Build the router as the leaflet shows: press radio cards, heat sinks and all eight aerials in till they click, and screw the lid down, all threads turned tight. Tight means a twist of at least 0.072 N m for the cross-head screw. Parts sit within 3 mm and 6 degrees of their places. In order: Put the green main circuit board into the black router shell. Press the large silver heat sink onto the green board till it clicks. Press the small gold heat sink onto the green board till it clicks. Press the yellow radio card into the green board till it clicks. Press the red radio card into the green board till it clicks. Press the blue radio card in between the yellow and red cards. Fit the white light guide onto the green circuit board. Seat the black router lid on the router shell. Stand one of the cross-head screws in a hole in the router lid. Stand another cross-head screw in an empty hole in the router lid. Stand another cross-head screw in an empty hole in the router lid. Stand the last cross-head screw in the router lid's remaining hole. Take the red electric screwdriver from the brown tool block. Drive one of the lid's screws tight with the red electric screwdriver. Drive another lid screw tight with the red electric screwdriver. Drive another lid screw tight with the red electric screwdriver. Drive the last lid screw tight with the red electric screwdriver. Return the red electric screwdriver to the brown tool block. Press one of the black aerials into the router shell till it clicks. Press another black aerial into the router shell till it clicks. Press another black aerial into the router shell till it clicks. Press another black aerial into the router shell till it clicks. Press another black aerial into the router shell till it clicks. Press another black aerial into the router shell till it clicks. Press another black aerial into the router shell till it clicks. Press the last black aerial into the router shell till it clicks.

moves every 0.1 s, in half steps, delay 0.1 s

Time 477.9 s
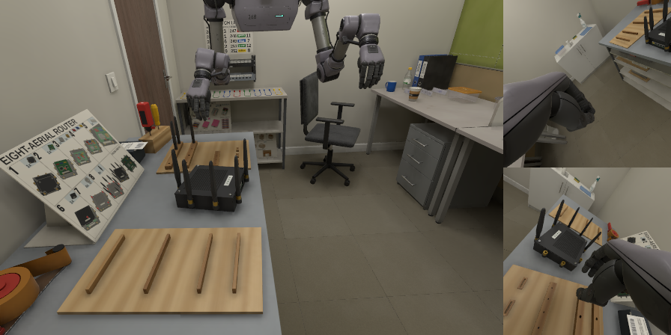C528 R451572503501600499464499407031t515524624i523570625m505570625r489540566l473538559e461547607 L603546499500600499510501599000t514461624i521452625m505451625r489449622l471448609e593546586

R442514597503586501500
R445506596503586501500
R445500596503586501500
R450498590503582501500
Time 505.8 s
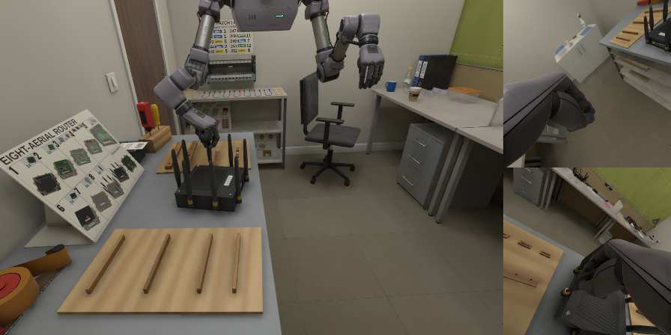C528 R461590468502600501599498488004t515538624i521557625m505557625r488543556l472540550e441538547 L603546499500600499510501599000t514462624i521452625m505451625r489449622l471448609e593546586

R500522500
R501518502
R500518506
R499518509
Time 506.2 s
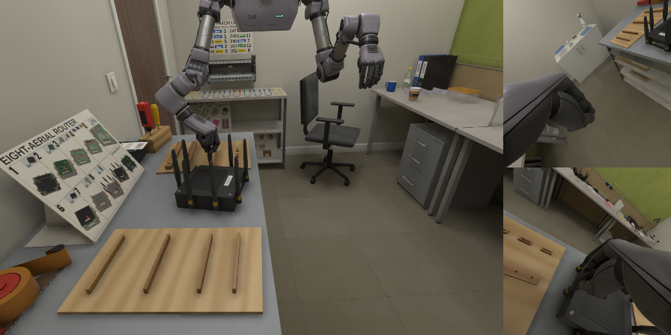C528 R461593468502600500599498488004t515538624i521557625m505557625r488543556l472540550e441538547 L602546498500600499510501599000t514462624i521452625m505451625r489449622l471448609e593546586

R499522511500500500500
R499522511
hold
hold
R499510504
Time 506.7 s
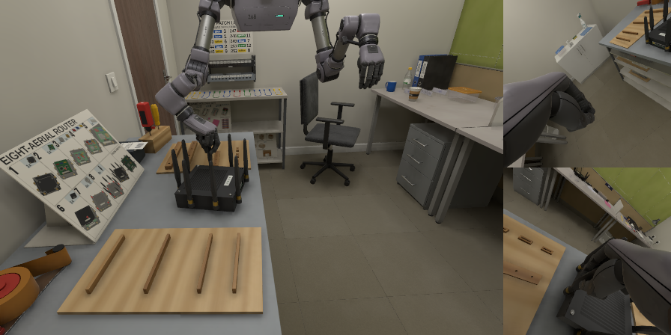C528 R461594468502600499599497488004t515538624i521557625m505557625r488543556l472540550e441539548 L602546498500600499510501599000t514462624i520452625m505451625r489449622l471448609e593546586

R499500498t503526488i499485494m500487494
R501500497t501509497i500495498m500495498
Rt500499500i500501500m500500499
R499500498m500501500
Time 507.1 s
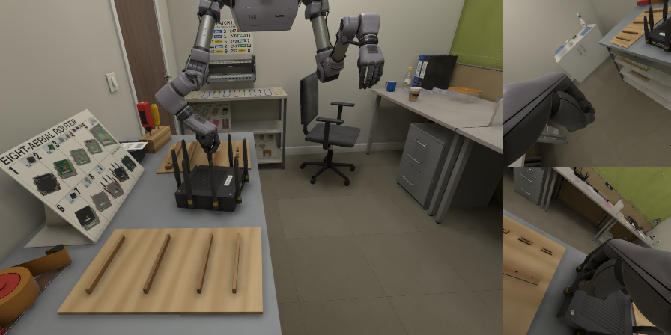C528 R461593468502600500599498488007t515536624i521558625m505557625r488543556l472540550e441538547 L603546499500600499510501599000t514462624i521452625m505451625r489449622l471448609e593546586

Ri500501500
Rt500500499m500501500
Rt500498500i500503500m500503500
Rt500493500i501506500m500507500r500499503l500499503
Rt500493500r500498506l500499504
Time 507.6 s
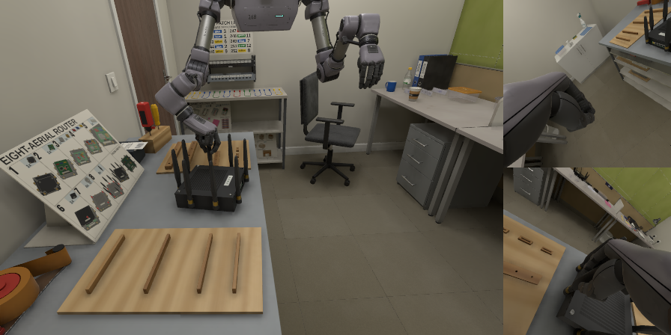C528 R461593468502600500599498488014t515533624i522562626m505561625r488543557l472540551e441538547 L603546499500600499510501599000t514462624i521452625m505451625r489449622l471448609e593546586

Rt500495500i500503500m500503500r500497507l500499505
R500498500t500499500r500499506l500499505
R500482500r500500504l500499504
R500462500l500499503
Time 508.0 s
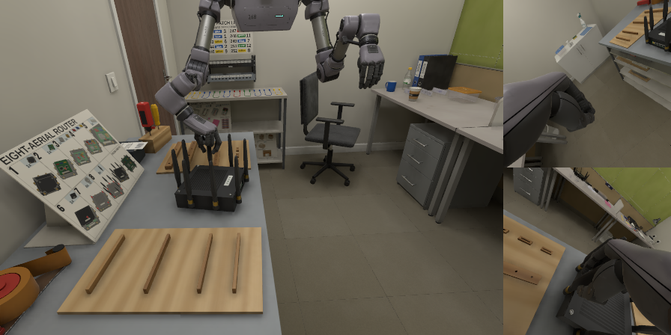C528 R461592468502600500599498488021t515529624i522565626m505565625r489540564l473538557e441538547 L603546499500600499510501599000t514462624i521452625m505451625r489449622l471448609e593546586

R500448500l500499502
R500444500t500499500m500501500r500500501
R500446500
R501450502t500498500i500502499m500502500
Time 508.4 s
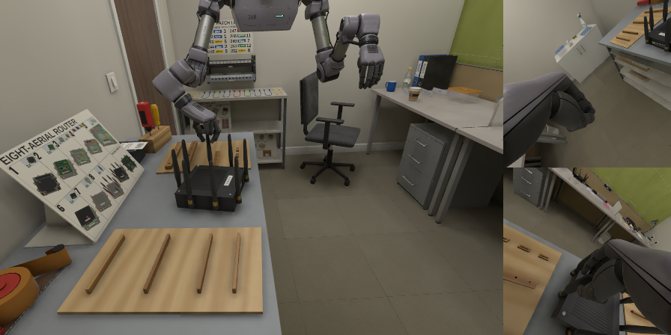C528 R461580468502600500599498488022t515528624i522565626m505565625r489540566l473537559e438537548 L603546499500600499510501599000t514462624i521452625m505451625r489449622l471448609e593546586

R503444509t500496500i500504499m500504500
R506438519501500502500t500498500i500502500m500502500
R508428523t500496500i500504500m500504500
R509420522501500502500 Li500498500
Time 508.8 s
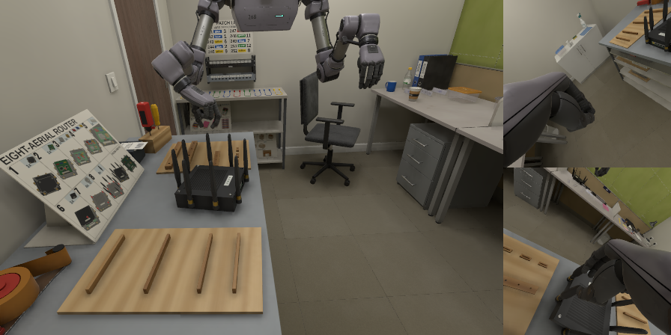C528 R462566471501600499599499488028t515525624i522568625m505568625r489540566l473537559e434537549 L603546499500600499510501599000t514462624i521452625m505451625r489449622l471448609e593546586

R508434518t500494500i501506500m500506500
R506458513t500492500i501508500m500508500
R504480507t500491500i501509500m500509500
R501492502
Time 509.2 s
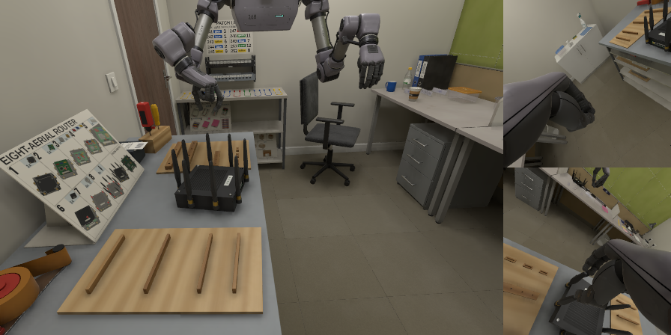C528 R463555474500600500599500487045t515517624i523577625m505577625r489540566l473537559e431536549 L603546499500600499510501599000t514462624i521452625m505451625r489449622l471448609e593546586

hold
hold
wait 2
Lt500500499i501493501m500497500r500496501l499497501
Lt500513501i502482503m500485502r499487502l497487502
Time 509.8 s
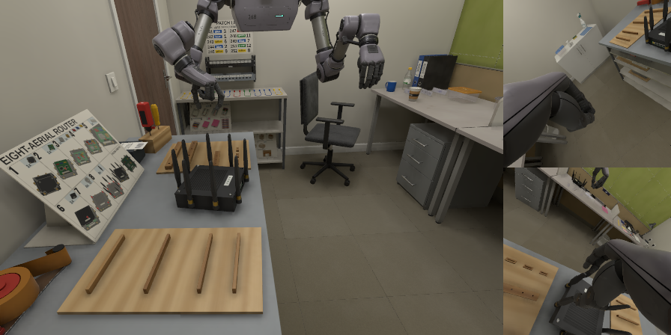C528 R463555474500600500599500488051t515514624i523580625m505580625r489540566l473537559e431535549 L603546499500600499510501599000t514462624i521451625m505450625r489449622l471447610e593546586

Lt500528501i503467502m500468502r497470501l495474501
Lt500530500i503464500m500467500r497469499l494471499
Li502476497m500478498
Lt501509499l498490498
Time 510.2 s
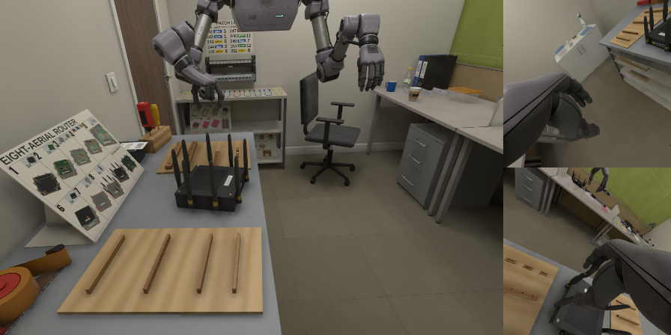C528 R463555474500600500599500488051t515514624i523580625m505580625r489540566l473537559e431535549 L603546499500600499510501599059t514490624i524416627m505417626r486417622l464417610e593546586

hold
Lm500499500
Ll500499500
Li500501500
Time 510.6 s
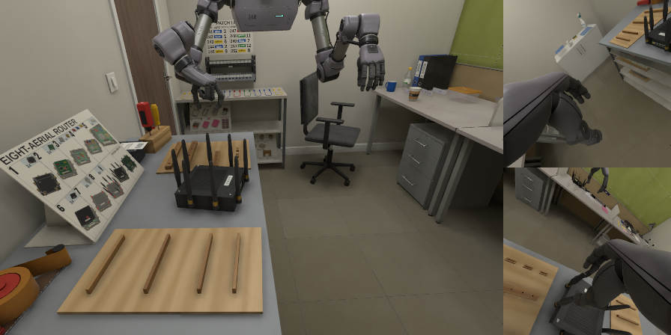C528 R463555474500600500599500488051t515514624i523580625m505580625r489540566l473537559e431535549 L603546499500600499510501599065t515493624i524413626m505414625r486414622l464414609e593546586

Lt500499501
hold
hold
hold
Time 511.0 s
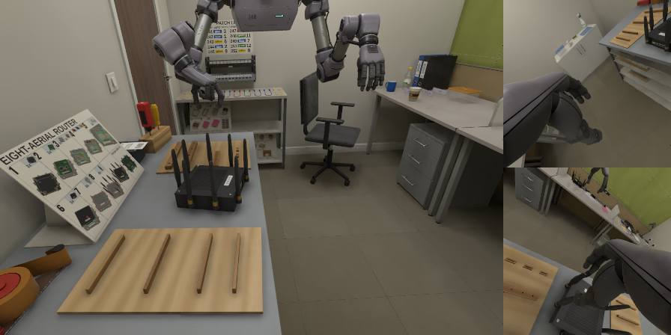C528 R463555474500600500599500488051t515514624i523580625m505580625r489540566l473537559e431535549 L603546499500600499510501599063t515492625i524414626m505414625r486414622l464414609e593546586

done
